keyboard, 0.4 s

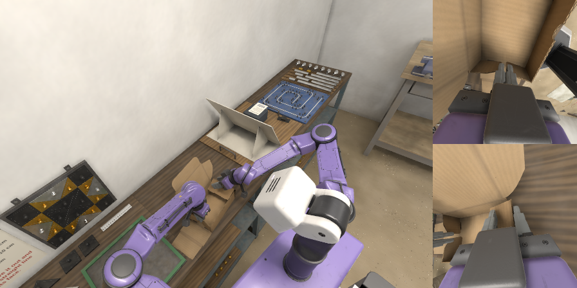R -74 900 605, -65 70 29, 54 16 83, 38. L -151 914 437, -1 100 1, 84 1 -55, 6. Base. Camera 976, -6 72 69, 100 9 0

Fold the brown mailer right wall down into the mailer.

R> d1 f20 w2 i4 l3 x8 L> r1 z4
